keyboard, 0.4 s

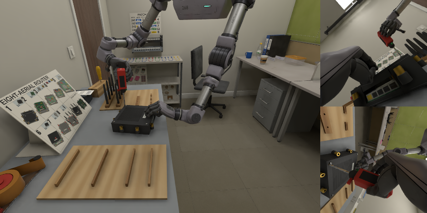R -207 288 869, 15 46 -88, 98 7 20, 36, tips 11 13 124, 22 64 125, 5 64 125, -12 64 122, -31 63 110. L -79 436 750, -93 38 -1, 38 93 1, 0, tips 16 -51 114, 21 -58 127, 5 -50 125, -11 -51 122, -29 -52 109. Base. Camera 1366, -2 47 88, 100 3 0

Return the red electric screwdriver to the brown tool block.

R> x15 little -1 -1 0
